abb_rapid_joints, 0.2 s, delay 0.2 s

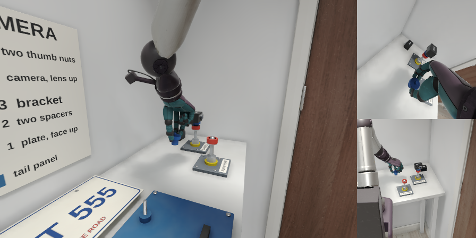R joints -6 42 -10 104 -53 39 122, 530 -120 99, 1 0 -100, 18 -98 0, 30, tips 15 24 124, 24 68 125, 7 69 125, -10 40 59, -21 40 53. Torso joints 770. Base. Camera 240 272 259, 56 -80 -22, -82 -58 1
MoveAbsJ [-6.2,42.4,-9.8,103.7,-52.5,38.5,122.5], vmax, fine, tool0;
g_MoveTo 29.6;
Set_thumb [15.1,23.7,124.3];
Set_index [24.0,68.0,125.4];
Set_middle [6.8,68.6,125.3];
Set_ring [-9.8,40.2,58.9];
Set_little [-20.7,39.9,53.1];
Set_torso [770.3];
Set_base [0.0,0.0,0.0];

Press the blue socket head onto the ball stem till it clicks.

MoveAbsJ [-2.3,30.6,-13.4,116.1,-51.8,38.7,122.3], vmax, fine, tool0;
g_MoveTo 14.2;
Set_thumb [16.1,37.2,121.3];
Set_index [23.0,62.0,123.4];
Set_middle [5.6,60.5,122.3];
Set_ring [-10.0,40.8,57.1];
Set_little [-20.9,40.8,51.8];
